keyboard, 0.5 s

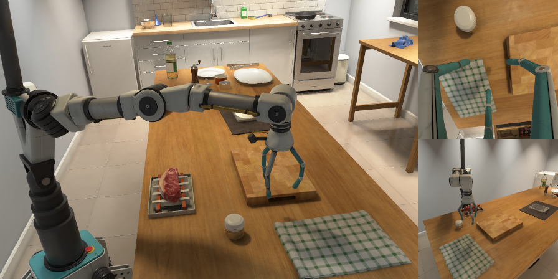R 187 643 876, 0 100 -1, 56 1 83, 100, tips 0 -56 199, 49 28 199, -48 29 199. Base. Camera 783, -2 47 88, 100 4 0

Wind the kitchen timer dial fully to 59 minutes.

esc
